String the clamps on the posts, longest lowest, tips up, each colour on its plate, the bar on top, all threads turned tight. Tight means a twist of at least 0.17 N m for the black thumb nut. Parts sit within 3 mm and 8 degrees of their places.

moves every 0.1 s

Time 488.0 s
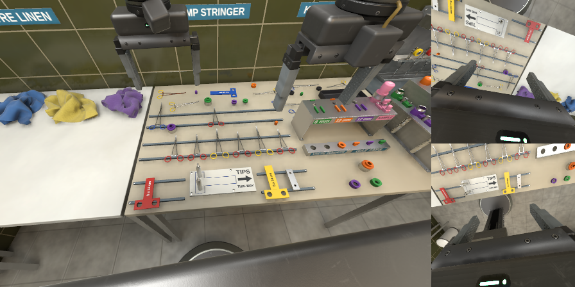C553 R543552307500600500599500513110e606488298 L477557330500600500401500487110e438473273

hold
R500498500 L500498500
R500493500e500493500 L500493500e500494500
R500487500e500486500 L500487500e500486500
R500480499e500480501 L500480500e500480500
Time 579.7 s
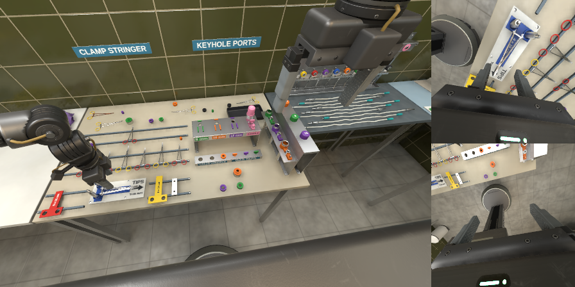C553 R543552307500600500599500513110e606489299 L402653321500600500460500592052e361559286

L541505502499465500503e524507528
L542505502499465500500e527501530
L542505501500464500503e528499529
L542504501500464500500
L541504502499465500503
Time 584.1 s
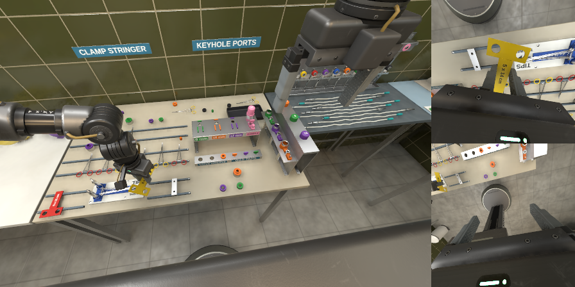C553 R543552307500600500599500513110e605489299 L434654322500600500403500524027e382559306

L458495499500533500500
L456501498500534500500
L456503498500533501500
L457502498500533501500e475492476
L459501499500533500500
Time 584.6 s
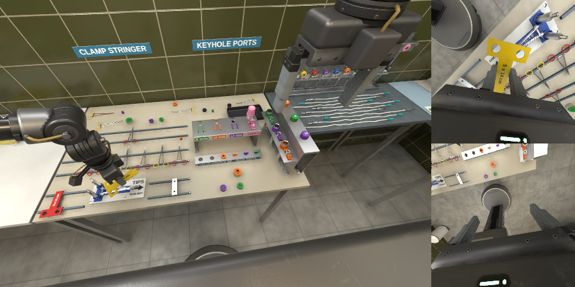C553 R543552307500600500599500513110e606489299 L411653321500600500437500578027e368555293

L459502499500533500500
L462502498500530500500
L466502498500526501500
L473501499501521501500
L480500500501516500500
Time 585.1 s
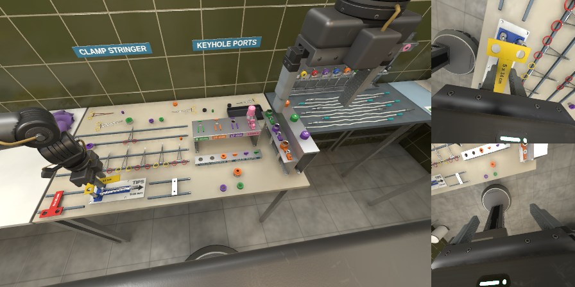C553 R543552307500600500599500513110e606489299 L394654321500600500478500598027e359554283

L487500500500511500500
L491500500500507500500
hold
L499500500500501500500
hold
hold
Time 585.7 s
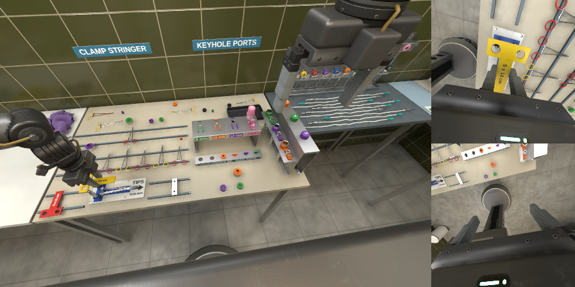C553 R543552307500600500599500513110e606489299 L390654321500600500487500599027e357554280

L500506499
L500514499
L500525500e504512506
L500533501e507516510
L500533500
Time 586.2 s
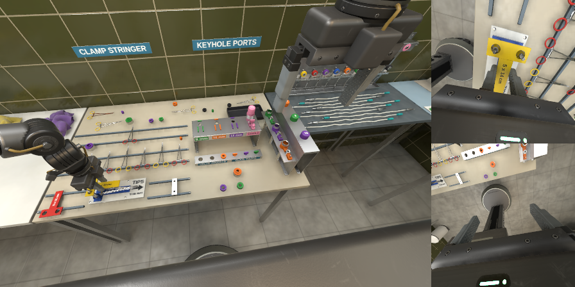C553 R543552307500600500599500513110e606489299 L390665321500600500487500599027e359558283

L500528500
L500520500
L500512500
L500505499
L500502499500500500513
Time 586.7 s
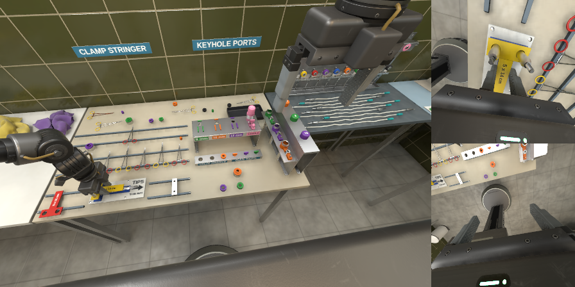C553 R543552307500600500599500513110e606489299 L390673321500600500487500599027e361564284

L500500500
hold
hold
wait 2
L501493500
L501484500500500500508
